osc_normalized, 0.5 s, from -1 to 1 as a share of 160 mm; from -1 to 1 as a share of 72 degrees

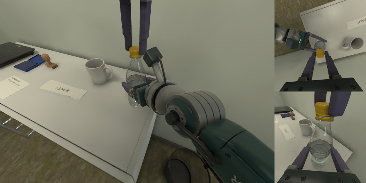R 411 141 97, 59 67 -45, 75 -66 0, 61. L 403 132 219, 0 0 -100, 19 98 0, 31. Camera 173 31 328, 63 26 -73, 39 -92 0

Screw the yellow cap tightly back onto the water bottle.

[-0.002, -0.001, 0.000, 0.003, 0.002, 0.000, -1.00, 0.000, 0.000, 0.000, 0.000, 0.000, 0.000, -0.19]
